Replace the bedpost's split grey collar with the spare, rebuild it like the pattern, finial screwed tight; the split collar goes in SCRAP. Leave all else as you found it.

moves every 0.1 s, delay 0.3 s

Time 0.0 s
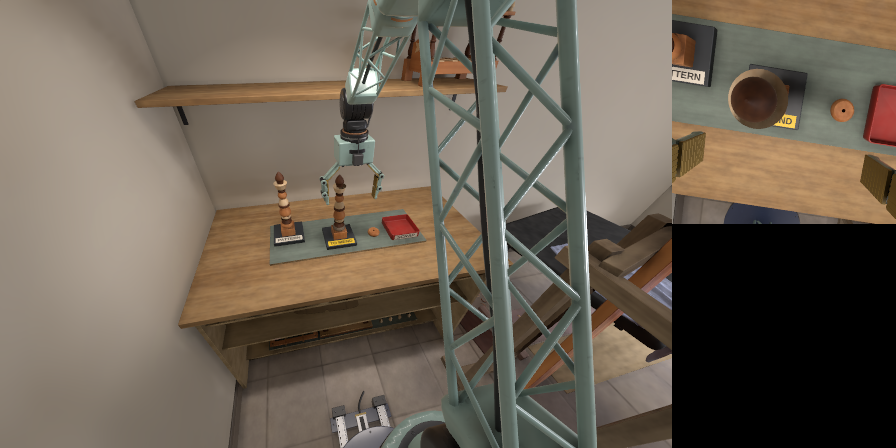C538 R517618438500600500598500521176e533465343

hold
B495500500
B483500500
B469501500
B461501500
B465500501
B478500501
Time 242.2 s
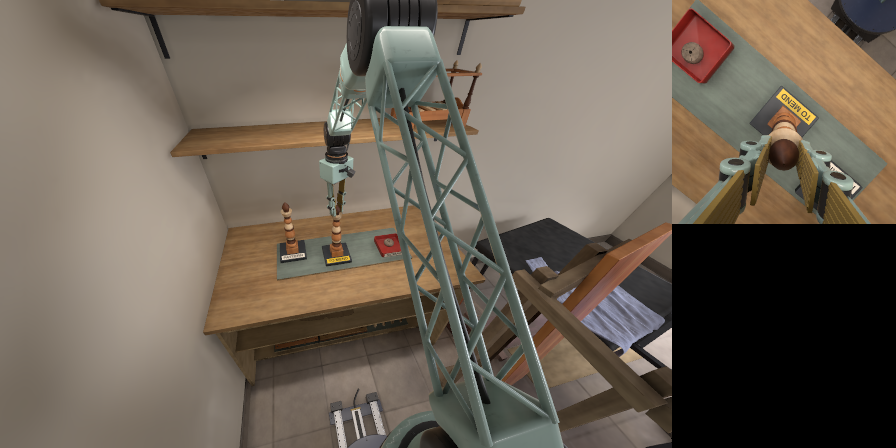C538 R503649467500600500423500436033e523494374

hold
R500501500500495500511
R500501500500489500500
R500501500500476500500
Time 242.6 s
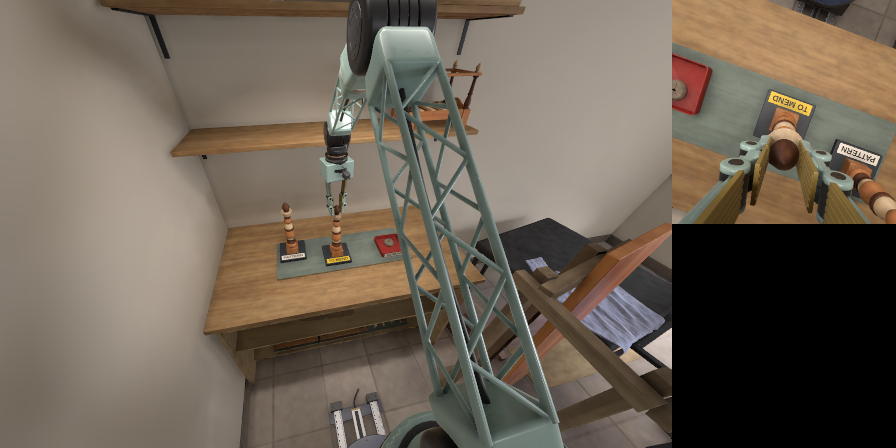C538 R503649467500600500408500461033e523494374

R500500500500464500500
R500499500500458500500
R500499500500458500500
R500500500500458500500
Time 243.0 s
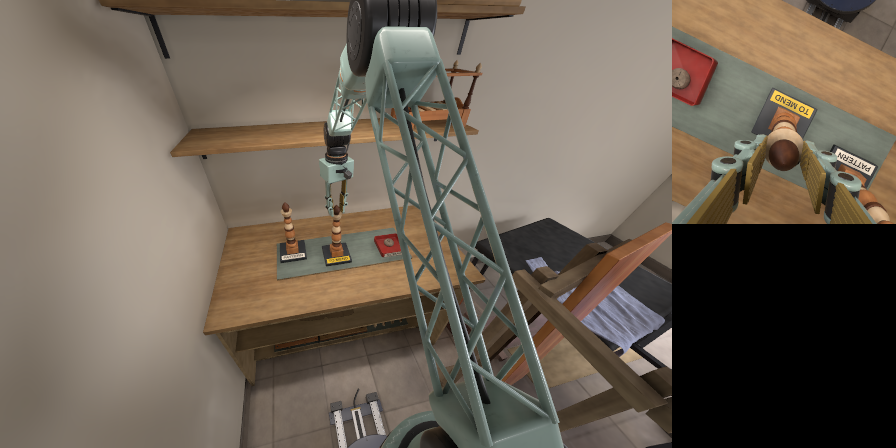C538 R503649467500600500416500446045e523494374

R500500500500458500500
R500500500500458500500
R500500500500458500500
R500500500500458500500
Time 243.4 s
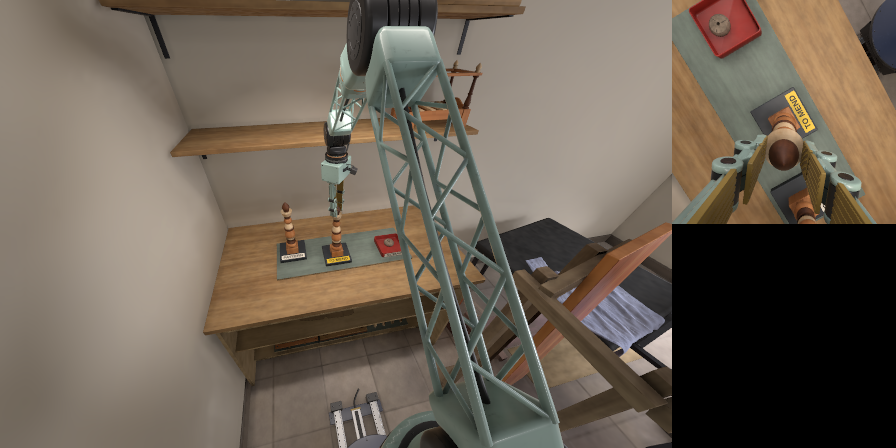C538 R503649467500600500462500407045e523494374

R500500500500458500500
R500500500500458500500
R500500500500458500500
R500500500500458500500
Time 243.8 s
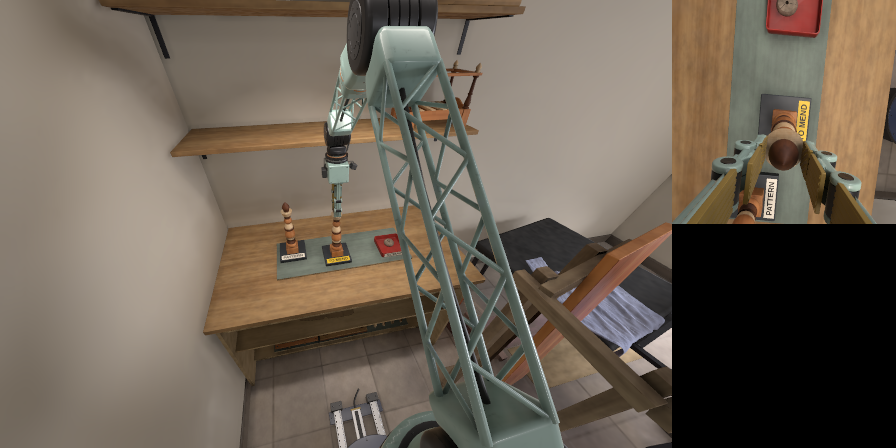C538 R503649467500600500522500403045e523494374

R500500500500459500500
R500500500500458500500
R500500500500458500500
R500500500500458499500
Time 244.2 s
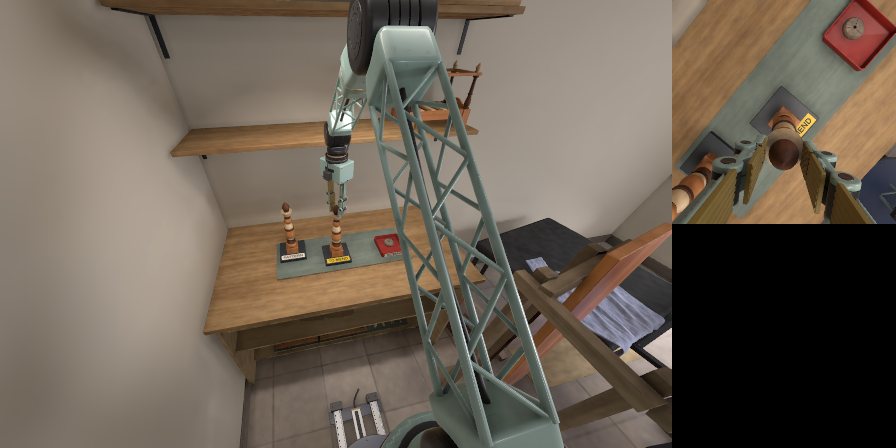C538 R503649467500600500574500433045e523494374

R500500500500458499500
R500500500500458500500
R500500500500458500500
R501500500500458500500
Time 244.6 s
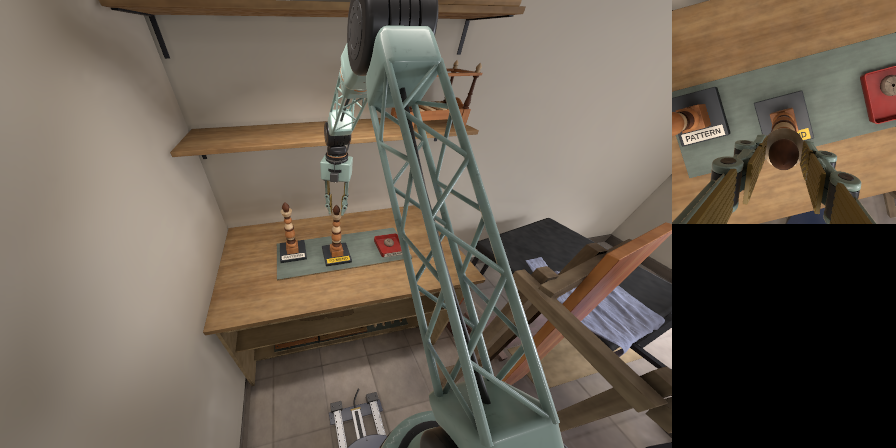C538 R503649467500600500599500488045e523494374

R500500500500458500500
R500500500500458500500
R500500500500458500500
R499500500500458500500
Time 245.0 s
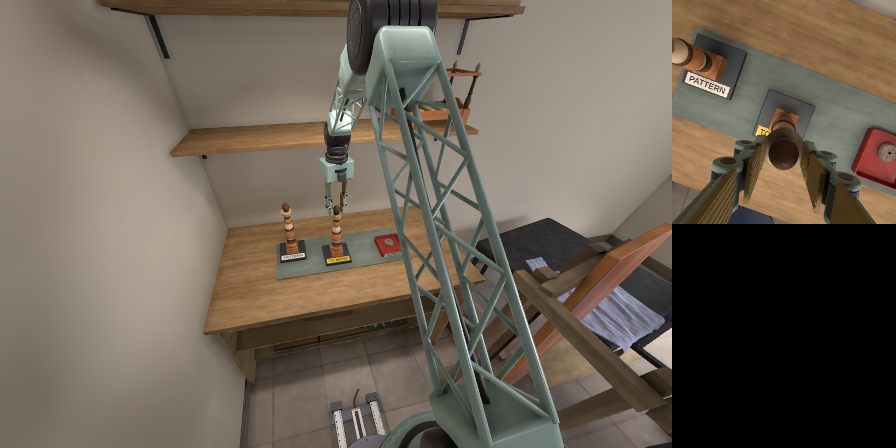C538 R503649467500600500588500548045e523494374

R500500500500459500500
R500500500500459500500
R500500500500458500500
R500500500500458500500
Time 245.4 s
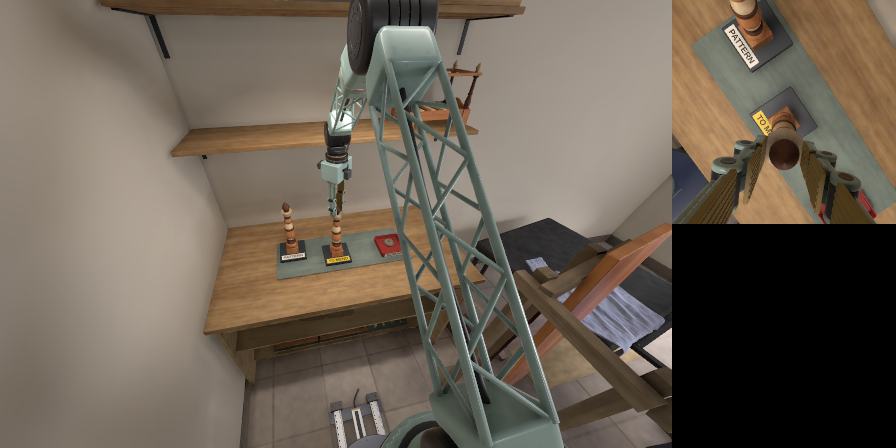C538 R503649467500600500544500590045e523494374

R500501500500458500500
R500500500500458500500
R500500500500458500500
R500500500500458500500
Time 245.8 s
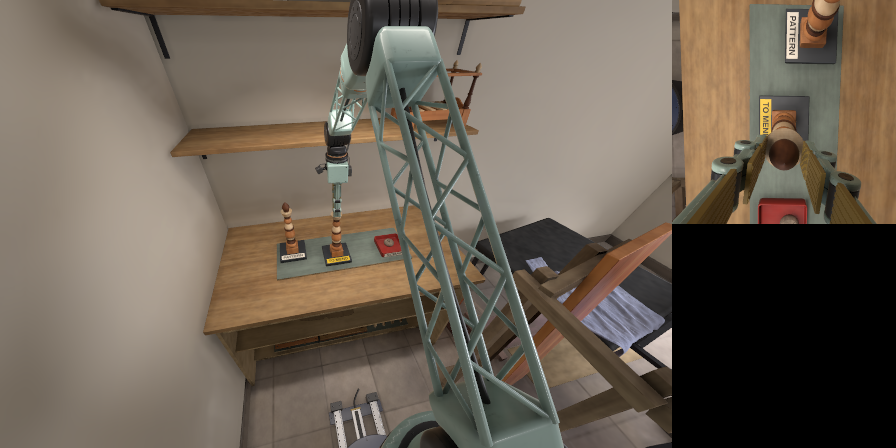C538 R503649467500600500485500599045e523494374

R500500500500458500500
R500500500500458500500
R500500500500458500500
R500500500500461500500
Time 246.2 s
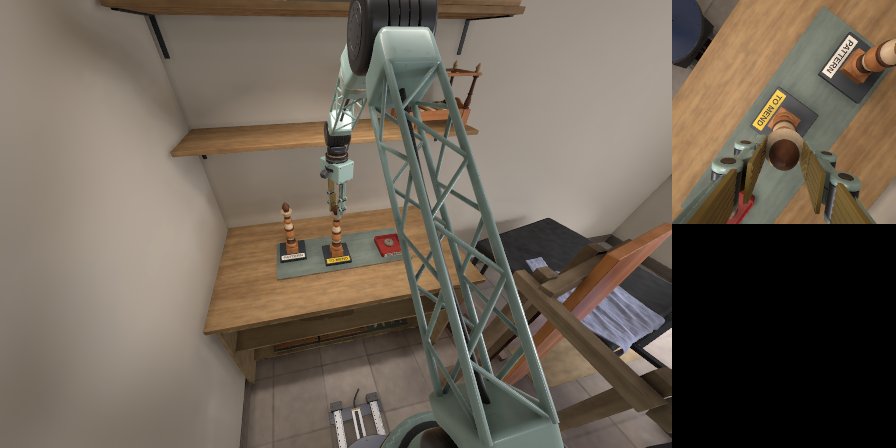C538 R503649467500600500431500572045e523494374

R500500500500465500485
R500500500500478500500
R500500500500495500500
R500500500500515500500
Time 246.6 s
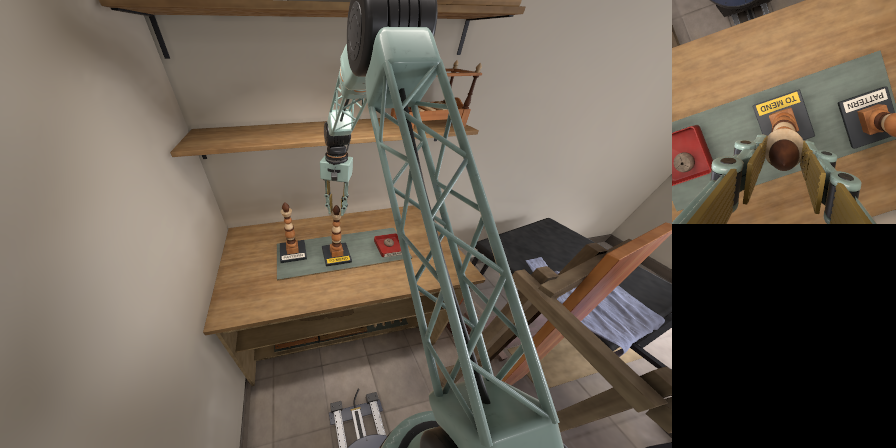C538 R503649467500600500402500521045e523494374

R500500500500531500500
R500500500500540500500
R500500500500543500495
R500500500500543500500
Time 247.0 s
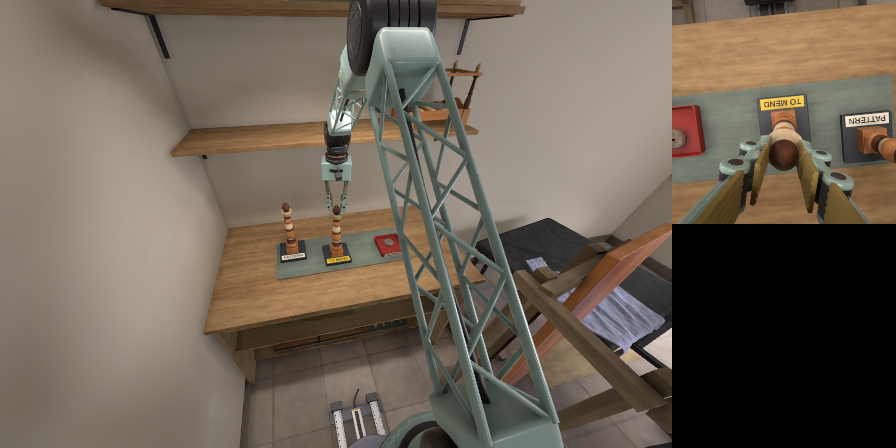C538 R503649467500600500400500509034e523494374

R500500500500542500500
R501500500500542500500
R501500500500542500500
R501500500500542500500
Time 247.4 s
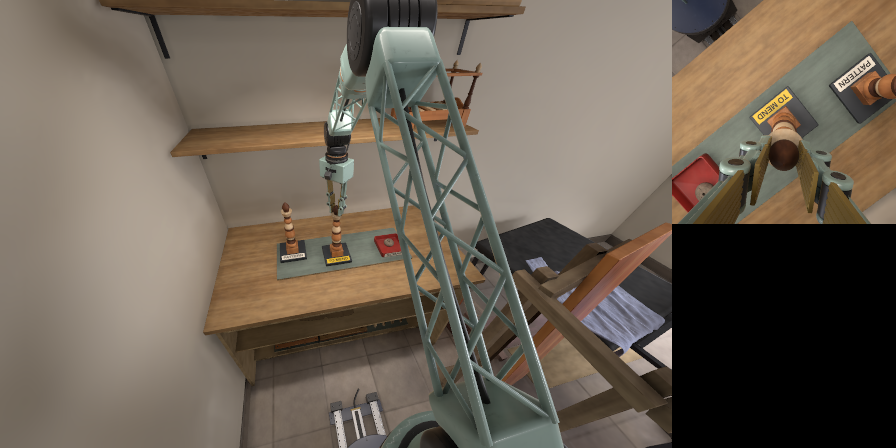C538 R503649467500600500423500564034e523494374

R500500500500542500500
R500500500500542500500
R501500500500542500500
R501500500500542500500
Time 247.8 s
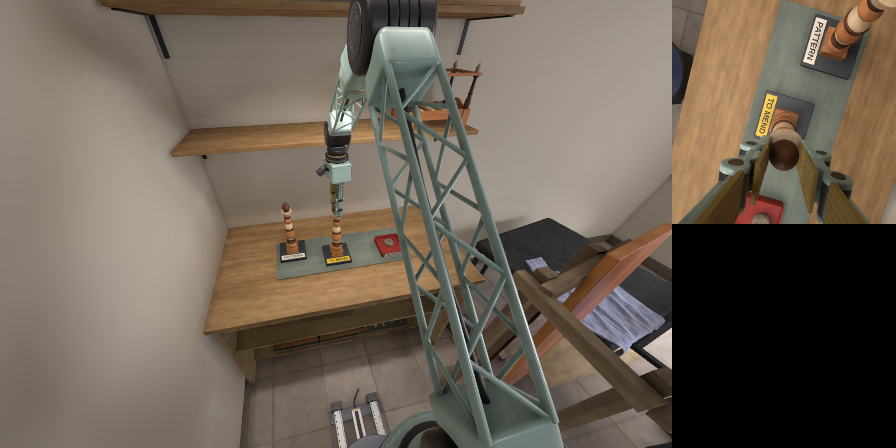C538 R503649467500600500474500597034e523494374

R501500500500542500500
R501500500500542500500
R501500499500542500500
R500500499500542500500
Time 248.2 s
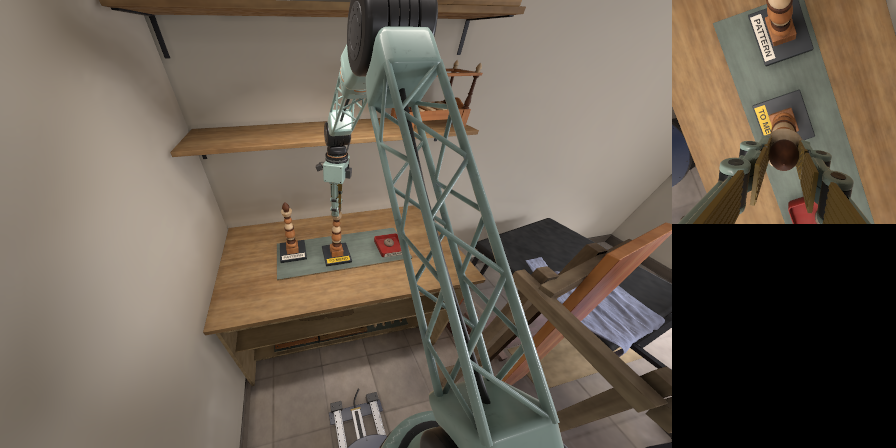C538 R503649467500600500534500594034e523494374

R500500499500542500500
R501500499499542500500
R501500499499542500500
R501500499500542500500
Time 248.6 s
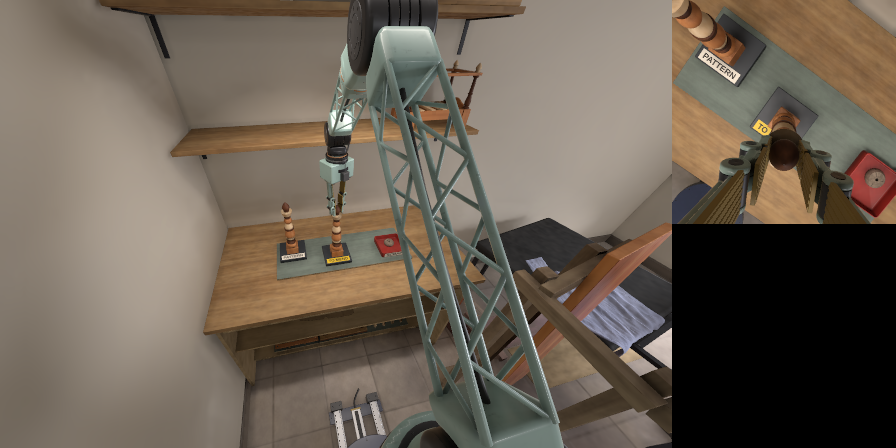C538 R503649467500600500582500557034e523494374

R500500499500542500500
R500500499500542500500
R500500499499542500500
R500500499500542500500
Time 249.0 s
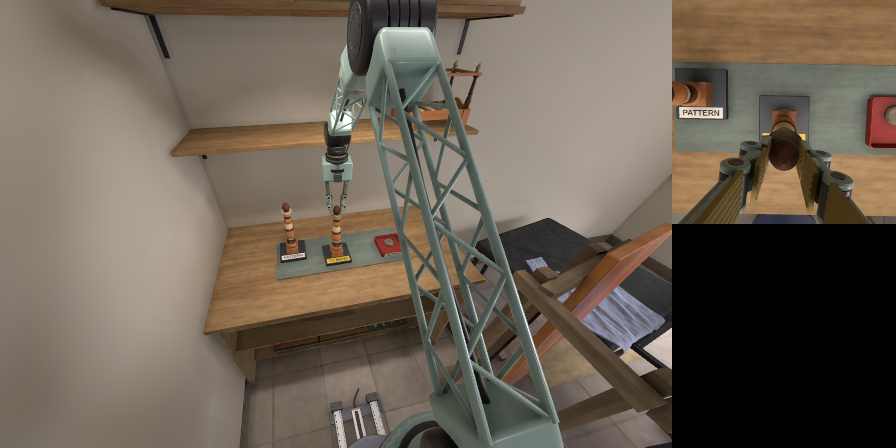C539 R503649467500600500600500500034e523494374

R500500499500542500500
R500500499500542500500
R500500500500542500500
R500500500500542500500
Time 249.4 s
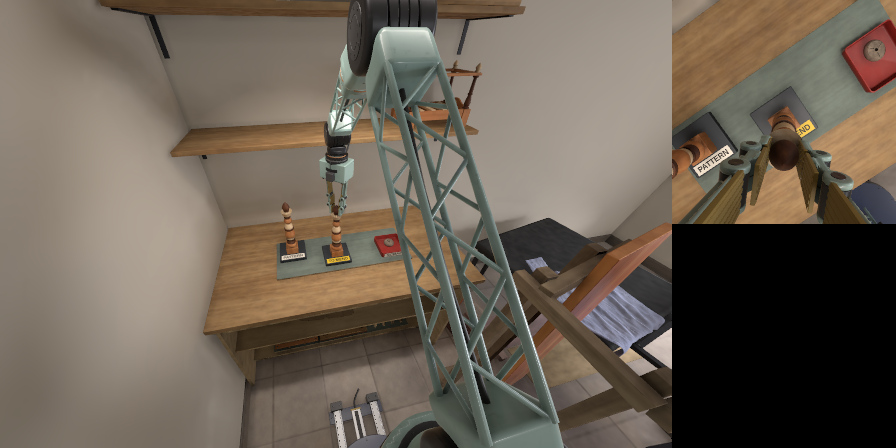C539 R503649467500600500582500442034e523494374

R500500500500542500500
R500500500500542500500
R500500500500542500500
R500500500500542500500
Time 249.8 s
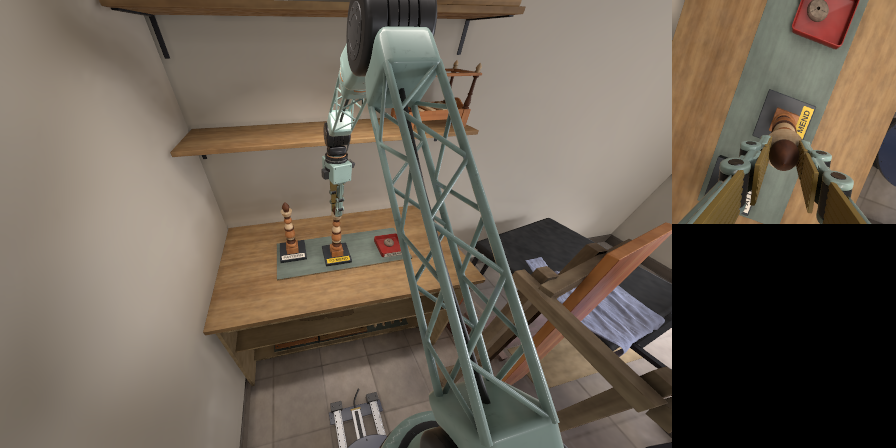C538 R503649467500600500533500406034e523494374

R500500500500542500500
R500500500500542500500
R500500500500542500500
R500500500500541500500
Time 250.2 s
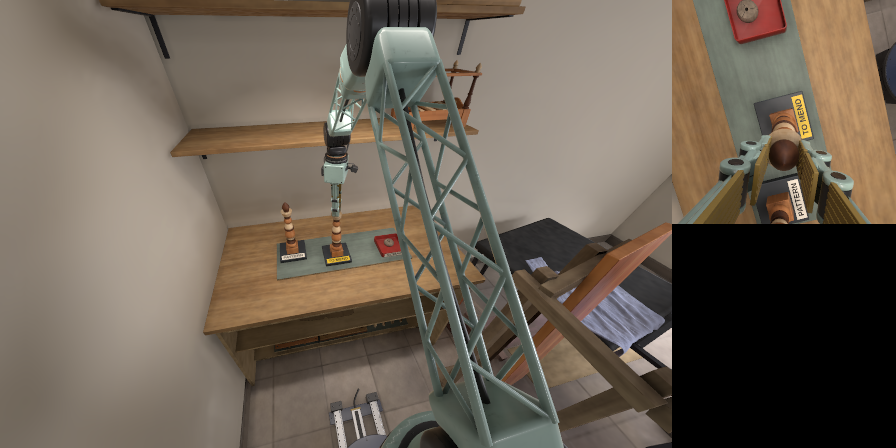C538 R503649467500600500473500404034e523495374

R500500500500538500500
R500500500500531500500
R500500500500517500500
hold
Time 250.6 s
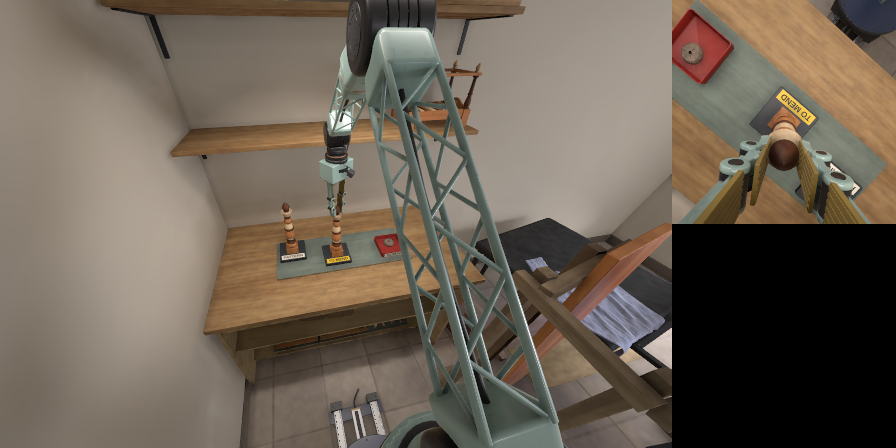C538 R503649467500600500423500436034e523495374

hold
R500500500500496500510
R500500500500489500500
R500500500500476500500
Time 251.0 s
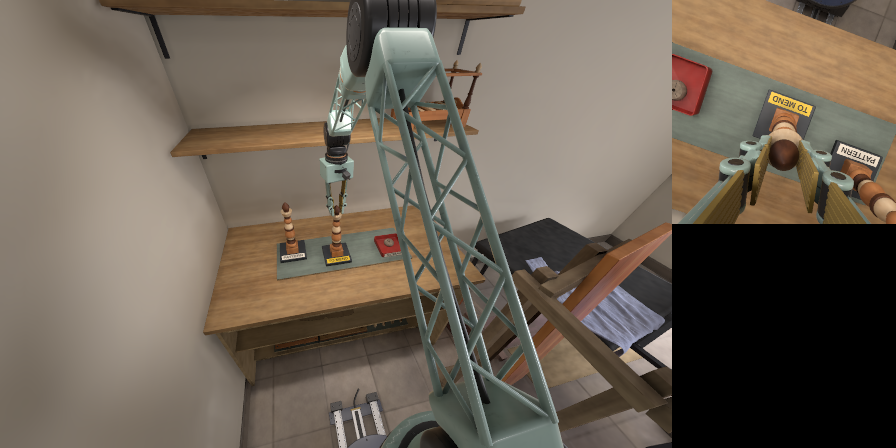C538 R503649467500600500408500461034e523495374

R500500500500465500500
R500500500500459500500
R500500500500458500500
R500500500500458500500
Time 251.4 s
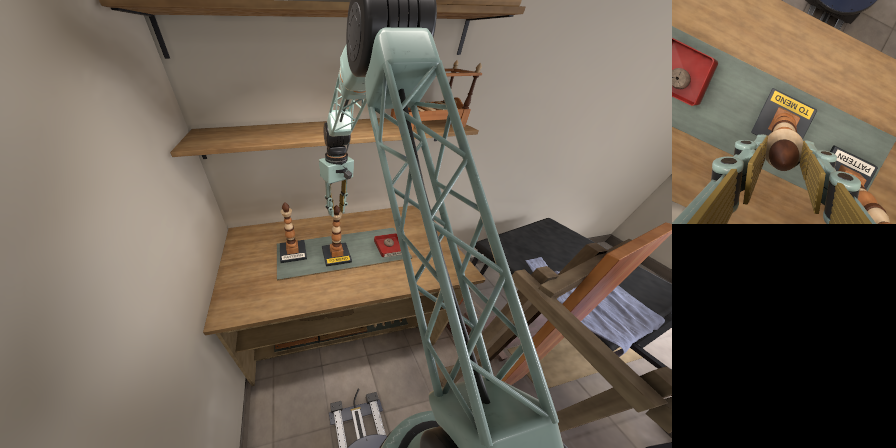C538 R503649467500600500416500445044e523495374

R500500500500458500500
R500500500500458500500
R500500500500458500500
R500500500500458500500
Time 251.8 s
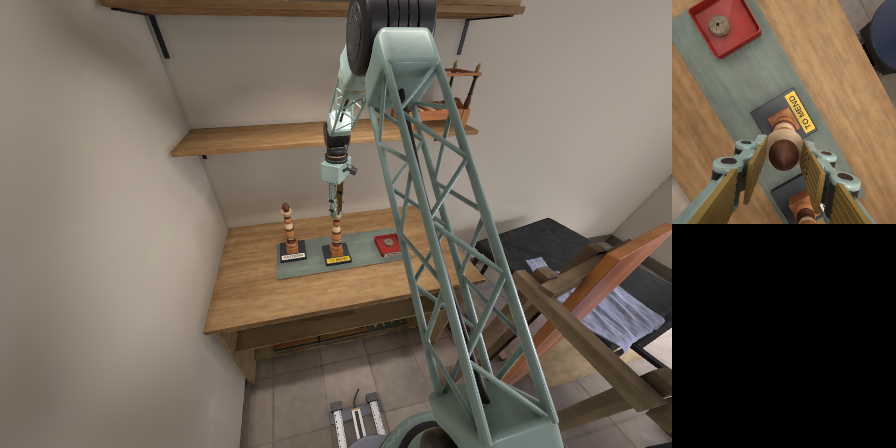C538 R503649467500600500462500408044e523495374

R500500500500458500500
R500500500499458500500
R500500500499458500500
R500501500500458500500
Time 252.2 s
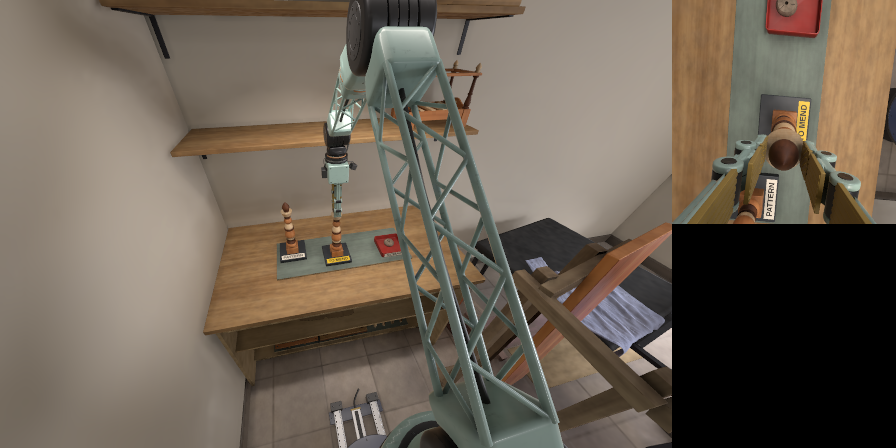C538 R503649467500600500522500402044e523494374

R500500500500458500500
R500500500500458500500
R500500500500458500500
R500500500500458500500
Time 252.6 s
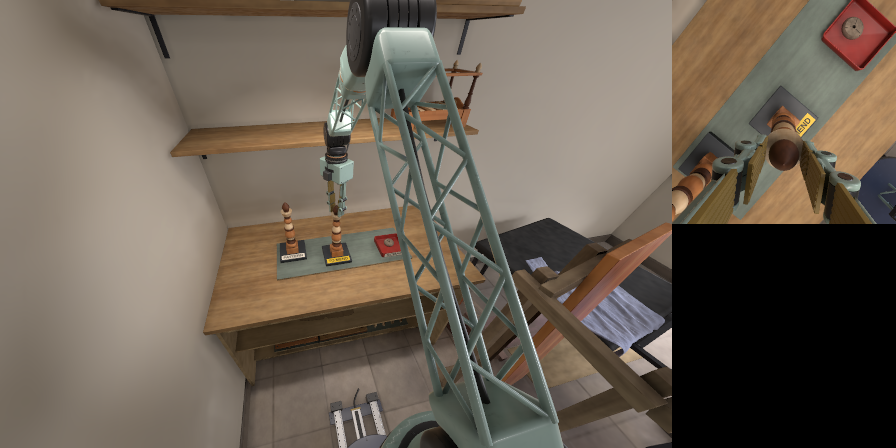C538 R503649467500600500579500439044e523495374

R500499500500458500500
R500500500500459500500
R500501500500459500500
R500500500500458500500
